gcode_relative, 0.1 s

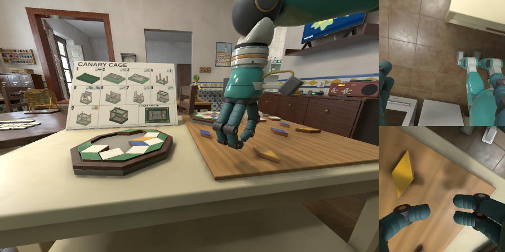R 397 -212 42, 1 1 -100, -40 92 1, 27, tips 0 -23 129, 12 21 130, -12 21 130. L 289 356 268, 0 -1 -100, 0 -100 1, 126, tips 0 75 145, 12 -74 147, -12 -74 147. Base. Head -19 16. Camera 181 -30 156, 91 -31 -27, -32 -95 0

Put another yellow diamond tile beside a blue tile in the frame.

T1 G91 G1 X-4.8 Y-14.9 Z-1.1 A0.0 B0.0 C0.0 S27.4
